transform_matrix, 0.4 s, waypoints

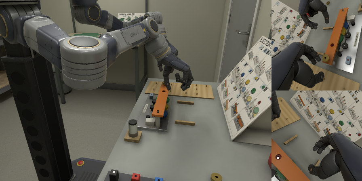R 520 -10 121, 0 0 -100, 95 30 0, 38, tips 15 21 124, 24 73 125, 7 73 125, -10 41 65, -22 40 58. L 456 154 126, -1 0 -100, -72 70 1, 28, tips 16 -27 123, 23 -70 125, 6 -70 124, -10 -40 65, -21 -39 59. Base. Camera 544 -718 426, -22 88 -42, 97 24 -2
right matrix: -0.299 0.954 0.005 0.520 0.954 0.299 -0.001 -0.010 -0.003 0.004 -1.000 0.121; gripper: 0.038; thumb: 0.015 0.021 0.124; index: 0.024 0.073 0.125; middle: 0.007 0.073 0.125; ring: -0.010 0.041 0.065; little: -0.022 0.040 0.058
left matrix: -0.696 -0.718 -0.011 0.456 -0.718 0.696 0.000 0.154 0.008 0.008 -1.000 0.126; gripper: 0.028; thumb: 0.016 -0.027 0.123; index: 0.023 -0.070 0.125; middle: 0.006 -0.070 0.124; ring: -0.010 -0.040 0.065; little: -0.021 -0.039 0.059
base: 0.000 0.000 0.000

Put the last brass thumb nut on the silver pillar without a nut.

right matrix: -0.445 0.895 0.002 0.563 0.895 0.445 0.001 -0.115 0.000 0.002 -1.000 0.112; thumb: 0.016 0.021 0.124; ring: -0.010 0.040 0.066
left matrix: -0.727 -0.687 -0.004 0.468 -0.687 0.727 0.000 0.118 0.003 0.003 -1.000 0.116; gripper: 0.035; thumb: 0.015 -0.021 0.124; index: 0.023 -0.072 0.126; middle: 0.006 -0.072 0.125; ring: -0.010 -0.040 0.066; little: -0.021 -0.039 0.060
